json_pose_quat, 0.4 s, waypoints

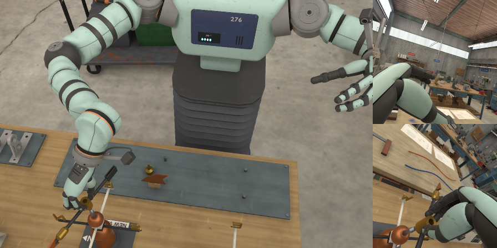R 633 -258 262, 2 -1 -100, 86 -50 2, 13, tips 12 26 104, 21 50 106, 4 52 105. L 505 196 565, 34 -89 -29, -88 -20 -42, 81, tips 13 10 103, 18 -89 104, 3 -89 105. Base. Camera 943 23 997, -61 -9 -79, -15 99 0
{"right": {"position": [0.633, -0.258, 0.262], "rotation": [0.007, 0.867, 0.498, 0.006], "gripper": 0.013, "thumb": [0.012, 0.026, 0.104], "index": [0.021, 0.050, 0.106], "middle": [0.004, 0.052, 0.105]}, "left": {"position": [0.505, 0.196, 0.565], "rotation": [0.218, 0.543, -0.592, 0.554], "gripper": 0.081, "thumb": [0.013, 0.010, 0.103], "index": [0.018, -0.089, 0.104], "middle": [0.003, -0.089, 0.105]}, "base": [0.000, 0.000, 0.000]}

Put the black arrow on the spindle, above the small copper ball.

{"right": {"position": [0.632, -0.255, 0.236], "rotation": [0.026, 0.867, 0.498, 0.027], "gripper": 0.000, "thumb": [0.015, 0.045, 0.097], "index": [0.018, 0.039, 0.102], "middle": [0.004, 0.043, 0.101]}, "left": {"position": [0.506, 0.196, 0.565], "rotation": [0.218, 0.543, -0.593, 0.554]}}
